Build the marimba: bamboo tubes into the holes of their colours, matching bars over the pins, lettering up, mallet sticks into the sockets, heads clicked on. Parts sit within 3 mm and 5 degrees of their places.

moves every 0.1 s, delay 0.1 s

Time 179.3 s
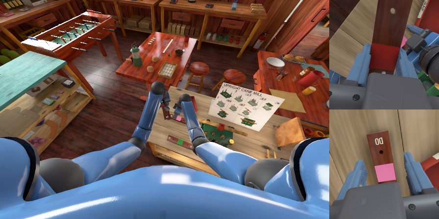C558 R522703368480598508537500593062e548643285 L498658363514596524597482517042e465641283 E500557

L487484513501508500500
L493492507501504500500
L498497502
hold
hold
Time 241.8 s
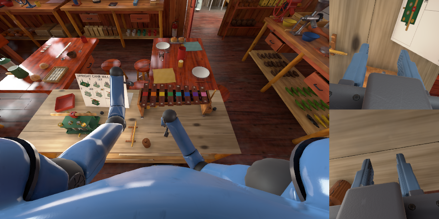C558 R506686334500598521600500502039e548651257 L413665382476597498492500600049e438627306 E500557

B500557500
B500558500
B501558499
B501557499
B500554499
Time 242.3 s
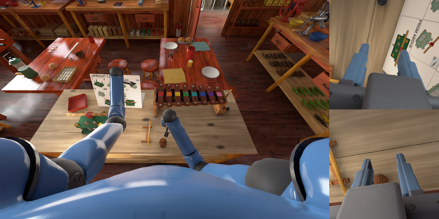C558 R507686334500598521600500502039e548651257 L413665382476597498492500600049e439627306 E500557

B500550500
B500546500
B500541500
B500535499
B500528499
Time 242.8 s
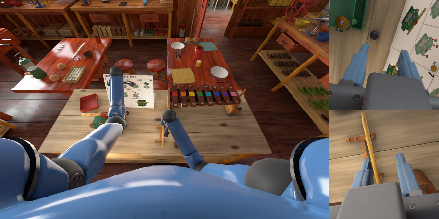C558 R507686334500598521600500502039e549651257 L413665382476597498492500600049e439627306 E500557

B500521500
B500513500
hold
hold
hold
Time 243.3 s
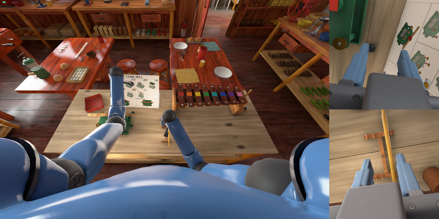C558 R507686334500598521600499502039e549651257 L414665382476597498492500600049e440626306 E500557

hold
hold
hold
hold
hold
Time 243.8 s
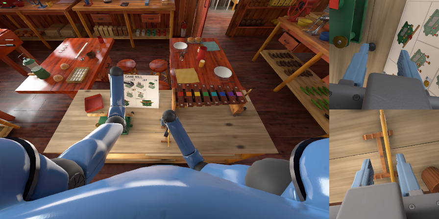C558 R507686334500598521600500502039e548651257 L413665382476597498492500600049e439627306 E500557

hold
R501500500 L501500500
R500505500e500505500 L500504500e500505500
R499513500e500513500 L499512500e500513500
R500520500e500519500 L499521500e500520500
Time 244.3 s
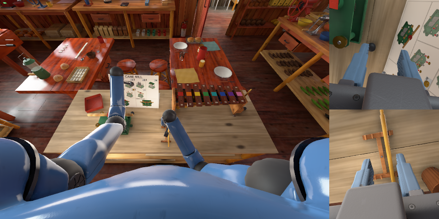C558 R506686334500598521600500502039e548651257 L413665382476597499492500600049e438626306 E500557

R500524500e501521499 L500525500e500522499
R500525500e501521499 L501525500e500522499
R500522499e500521499 L501522500e500521499
R500519499e500521500 L500519499e500521500
R500514500e499521501 L500514499e500520501
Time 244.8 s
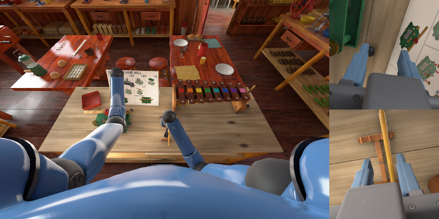C558 R506688334500598521600500502039e548651257 L413667382476597498492500600049e439627306 E500557

R500507500e499513502 L500507500e500512501
hold
L500499500
hold
hold
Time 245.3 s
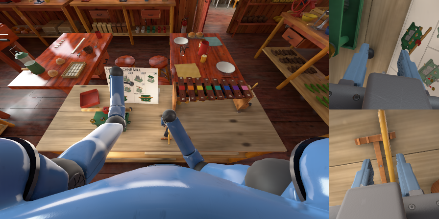C558 R506686334500598521600500502039e548651257 L413665382476597498492500600049e439626306 E500557

R503509500
R505519500500500500486
R505522499
R503520499500500500484
R502516499
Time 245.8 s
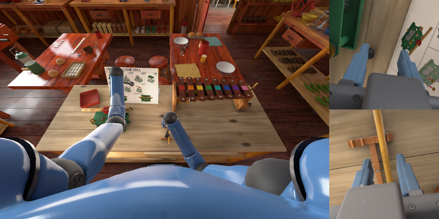C558 R508692334500598521600500502039e549651255 L413665382476597498492500600049e439626306 E500557

R500510500
R500505500
hold
hold
R500499500500500500477
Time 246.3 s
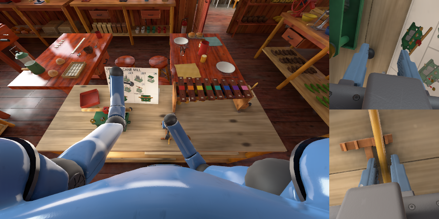C558 R508697334500598520600500502023e550651254 L413665382476597498492500600049e439626306 E500557

hold
hold
hold
hold
hold
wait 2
